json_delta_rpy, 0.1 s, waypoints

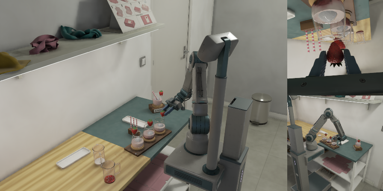R 373 -145 156, 33 84 -43, -92 39 5, 35. Base. Camera -399 1248 1015, 51 -76 -42, -84 -55 -2

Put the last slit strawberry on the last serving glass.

{"arm": {"position": {"x": -3.3, "y": -2.3, "z": -17.3}, "rotation": {"roll": -0.5, "pitch": 0.2, "yaw": -1.1}}}
